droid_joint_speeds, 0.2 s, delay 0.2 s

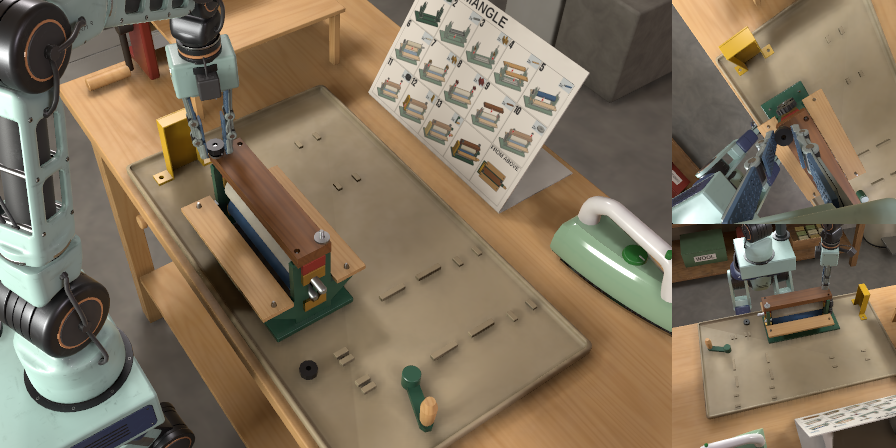R joints -21 7 12 112 -2 62 -40, 369 210 224, 0 0 -100, 96 -29 1, 28. Torso joints 369. Base. Camera -9 -695 1112, 37 55 -75, 83 -56 0

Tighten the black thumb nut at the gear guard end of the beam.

[-0.52, 0.00, -0.57, 0.00, 0.07, -0.01, 1.98, 0.84, 0.001, 0.000, 0.000, 0.00]
